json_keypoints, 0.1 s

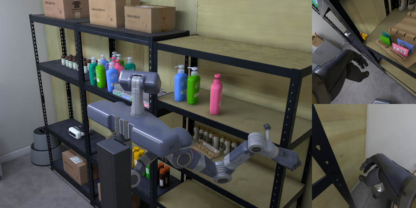R 462 -552 369, 62 7 -78, 30 -94 16, 13, tips 15 33 124, 24 61 125, 6 60 125, -10 40 66, -21 39 59. L 423 199 69, 12 -1 -99, -38 -93 -4, 13, tips 15 -32 125, 24 -61 126, 6 -61 125, -10 -40 66, -21 -39 59. Base. Camera -819 -1018 1139, 64 67 -37, 72 -69 0
{"right": {"points": [387.7, -559.7, 462.7, 457.0, -536.3, 366.2, 466.8, -567.0, 371.3], "thumb": [15.4, 32.8, 124.1], "index": [24.0, 60.6, 125.1], "middle": [5.9, 60.5, 125.0], "ring": [-9.7, 40.2, 66.4], "little": [-21.1, 39.4, 59.4]}, "left": {"points": [408.3, 199.9, 188.3, 416.6, 183.2, 68.6, 429.2, 214.2, 69.8], "thumb": [15.3, -32.4, 124.6], "index": [23.9, -61.0, 125.6], "middle": [6.1, -60.8, 125.3], "ring": [-9.7, -40.4, 66.2], "little": [-21.0, -38.7, 59.1]}, "base": [0.0, 0.0, 0.000]}

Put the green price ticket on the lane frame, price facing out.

{"right": {"points": [388.4, -558.2, 463.1, 457.6, -534.7, 366.5, 467.5, -565.8, 371.7], "thumb": [15.3, 33.0, 124.0], "index": [24.0, 60.5, 125.1], "middle": [5.8, 61.3, 125.2], "ring": [-9.7, 40.3, 66.7], "little": [-20.9, 39.5, 59.4]}, "left": {"points": [408.8, 201.2, 187.9, 417.0, 184.2, 68.3, 429.6, 215.2, 69.4], "thumb": [15.3, -32.0, 124.6], "index": [23.4, -61.0, 125.8], "middle": [6.1, -60.6, 125.3], "ring": [-9.7, -40.5, 66.3], "little": [-20.7, -38.7, 59.2]}, "base": [-0.2, -13.3, -0.001]}
